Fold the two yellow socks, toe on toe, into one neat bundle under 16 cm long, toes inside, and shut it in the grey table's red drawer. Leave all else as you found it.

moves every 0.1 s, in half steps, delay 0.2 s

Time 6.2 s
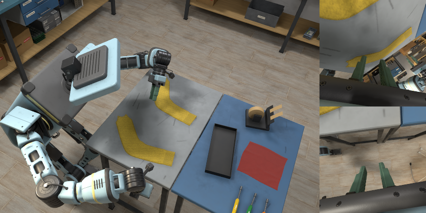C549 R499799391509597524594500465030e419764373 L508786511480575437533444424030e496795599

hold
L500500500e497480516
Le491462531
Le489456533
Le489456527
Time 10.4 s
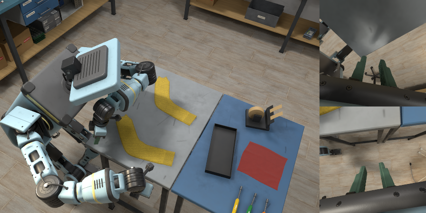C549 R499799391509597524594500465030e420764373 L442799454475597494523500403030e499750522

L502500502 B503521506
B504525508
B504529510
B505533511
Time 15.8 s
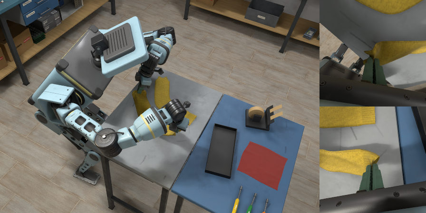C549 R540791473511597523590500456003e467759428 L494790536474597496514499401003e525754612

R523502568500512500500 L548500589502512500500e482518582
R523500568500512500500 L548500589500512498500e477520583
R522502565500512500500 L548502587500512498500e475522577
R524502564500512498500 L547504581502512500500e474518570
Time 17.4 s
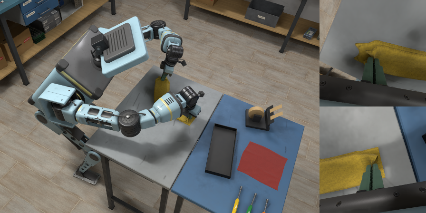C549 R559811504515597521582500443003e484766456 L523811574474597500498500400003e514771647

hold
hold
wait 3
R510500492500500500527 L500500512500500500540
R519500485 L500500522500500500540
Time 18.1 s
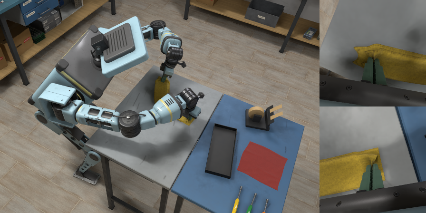C549 R559811504515597521582500443003e484767456 L523812574474597501498500400003e514771647

R526498483 L501498527500500500533
R528492483 L501492525
R521474486 L500470518
R508456491 L501450506500498500500
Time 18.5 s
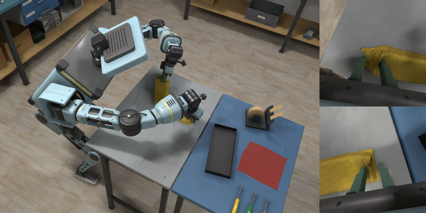C549 R564810501515597521582500443030e485766460 L523811579474597500498500400044e511771651

R485446483491498492500 L511442476500490500500
R465446473482498486500 L523446443500480500500
R450462464479498482500 L529460426502474502500e536472440
R443484466477496481500 L530480422500474500500
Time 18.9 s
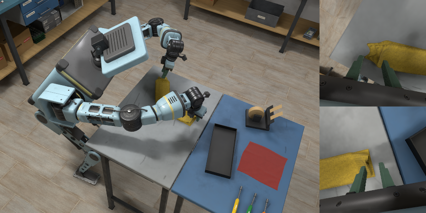C549 R562800497520597515582492444030e482760455 L525800575475597498505500400044e514767646

R439498468475496481500 L532492423500474500500
R431500466476496477500e452476425 L535494415500472500500
R422498462474494475500 L537494405500468500500
R414498459471492472500 L539494398500464498500
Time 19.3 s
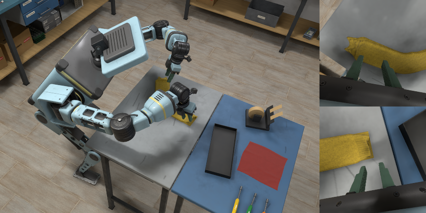C549 R551798490533595501581473448030e473755437 L531797560474597495523500403044e522763632

R410498458468490467500 L546500393501462494500
R409496456468488465500 L551508388504458489500
R408496457470488466500 L553514388509456484500
R419496464475488471500 L554520390512454480500e500474386
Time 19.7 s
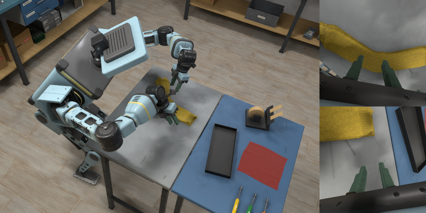C549 R532797481555582484574444462030e459751422 L541797538479597490548501412044e527761611

R438496473482490478500 L556522393516454481500e490478374
R462496484489494486500e473500482 L551520406516460483500
R483502493493498495500 L539518428513468488500
L525504454506480491500
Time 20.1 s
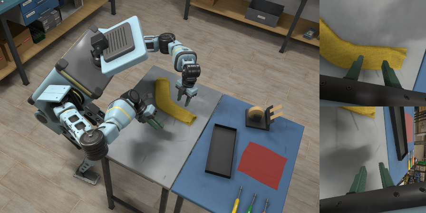C549 R517796474571566477562425478030e450752414 L552801515494600496574501433044e525757584

L510510482
L505502497500498498500
R500500500 L502500500
hold
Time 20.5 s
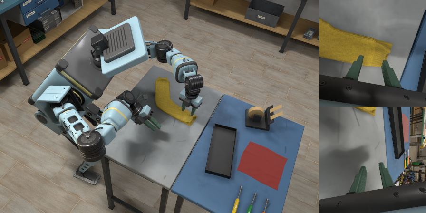C549 R516796473573564476561423480030e449751415 L556802506500600500582501443044e522756575

hold
L502516500
L502534502
L502544502
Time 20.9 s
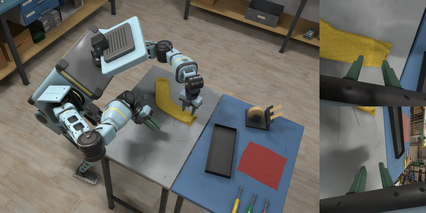C549 R516796473573564476561423480030e449751415 L556803506500600500582500443044e522757575

L500542502
L500534500500500498500
L502524500
L500512500
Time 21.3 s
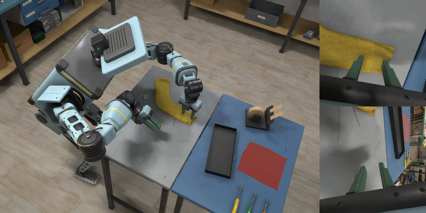C549 R516796473573564476561423480030e449751415 L556812507500600500582500443044e524761576

L500508500
hold
hold
L495508503500500502490
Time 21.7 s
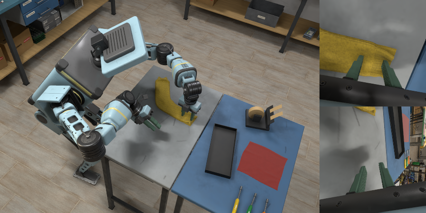C549 R516796473573564476561423480030e449751415 L556813507501600500582499443044e524762577

L491508506500500502490
L490508508500500500490
L490506508502500500490
L490508508502500502490
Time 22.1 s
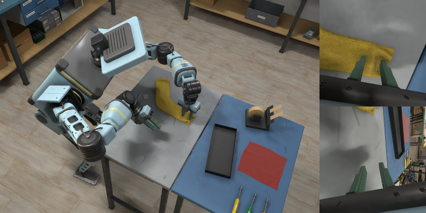C549 R516796473573564476561423480030e449751415 L555813508501600500582499443024e524761579

L491508506500500502490
L491508506500500502491
L493508507502500502493
hold
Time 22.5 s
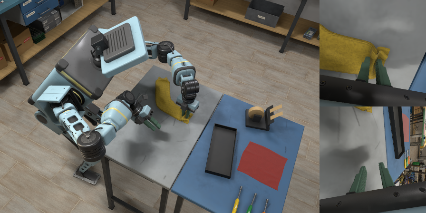C549 R516796473573564476561423480030e449751415 L553813509501600499582499443009e525761581

hold
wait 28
L490486510
L482466521
L476444528500504500500
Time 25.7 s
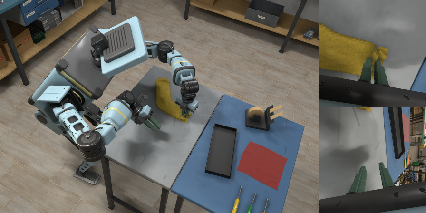C549 R516796473573564476561423480030e449751415 L553813509500600500582499443008e525761582

L471434535500508500500
L464430546500516500500
L462434558500524500500
L461436566500532500500
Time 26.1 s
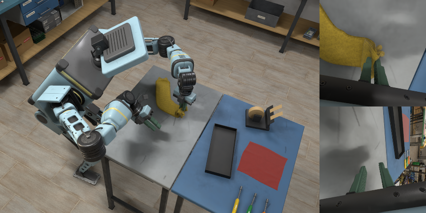C549 R516796473573564476561423480030e449751415 L546799517501600500578499438008e525754591

L457442571500538500500
L458452579498544498500
L461468586495546495500
L464484591489548494500
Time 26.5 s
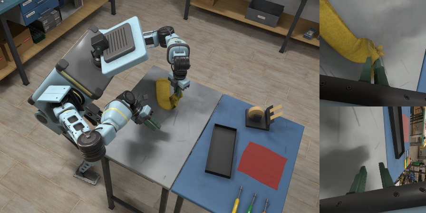C549 R516796473573564476561423480030e449751414 L537787532502600498559498419008e524750608

L465500593487550493500
L470516590485546495500
L476528583484538497500
L481540576484530497500e455542603
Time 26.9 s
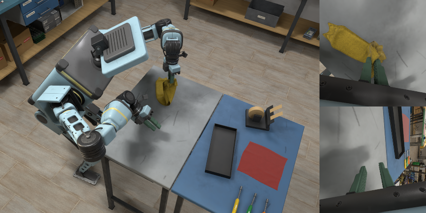C549 R516796473573564476561423480030e449751414 L531785550505599489531488406008e520755632

L484546570486526497500e448536596
L487548567488522500500
L488548563488520500500
L489546555488516500500
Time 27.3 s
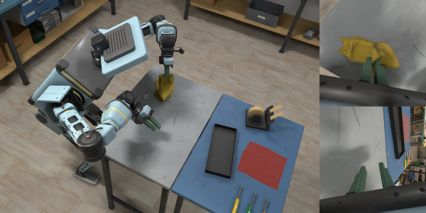C549 R516796473573564476561424480030e449751414 L527794566503597477509477403008e509764653

L491542547490512500500
L494538540494508501500
L495534534496504501500
L495532527496500501500
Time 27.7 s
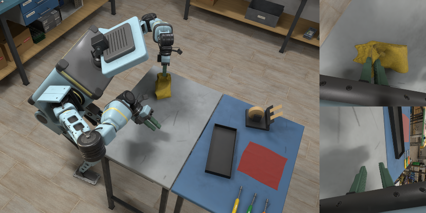C549 R516796473573564476561423480030e449751414 L524803577500595469498469405008e497770666

L496528522496500499500
L498518512
L499506504
hold
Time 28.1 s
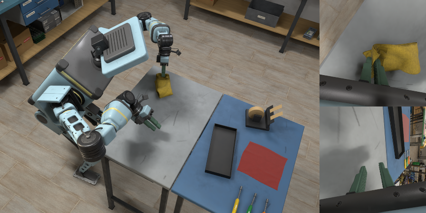C549 R516796473573564476561423480030e449751415 L523810582500594466497466406008e491772670

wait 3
L502502502
hold
hold
L500500500
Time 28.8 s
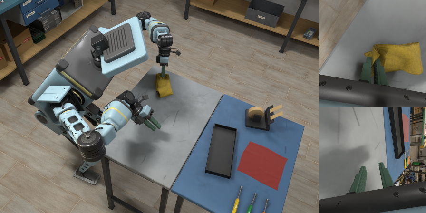C549 R516796473573564476561423480030e449751415 L523810583500594466497466406008e491772670

hold
L500500502500500500540
L500498510500500500540
L500494520500500500534
L500490531
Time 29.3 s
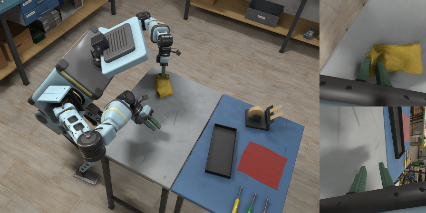C549 R516796473573564476561423480030e449751415 L523810584500594466497466406037e490772671

L501486535
L501472527
L500456512502500500500
L499448485508500502500
